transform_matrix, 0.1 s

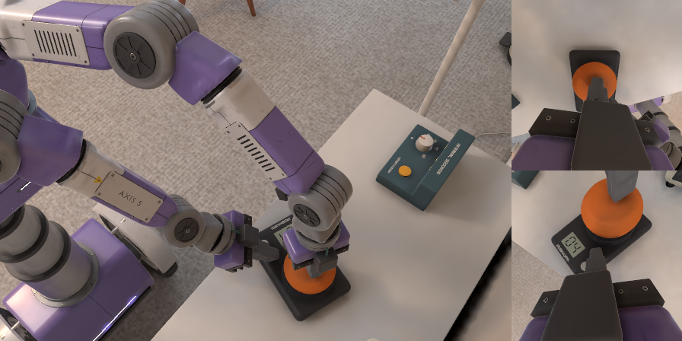R 527 285 52, 52 43 -74, 64 -77 0, 0. L 613 297 109, 12 -7 -99, -50 -87 0, 0. Camera 704 37 908, -32 38 -87, 77 63 -1
right matrix: 0.563 0.642 0.520 0.527 0.474 -0.766 0.434 0.285 0.677 0.002 -0.736 0.052; gripper: 0.000
left matrix: 0.859 -0.498 0.118 0.613 -0.493 -0.867 -0.067 0.297 0.136 -0.001 -0.991 0.109; gripper: 0.000

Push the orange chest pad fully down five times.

right matrix: 0.568 0.642 0.515 0.527 0.477 -0.767 0.430 0.285 0.671 0.001 -0.742 0.045
left matrix: 0.859 -0.498 0.120 0.614 -0.493 -0.867 -0.069 0.298 0.138 0.001 -0.990 0.103
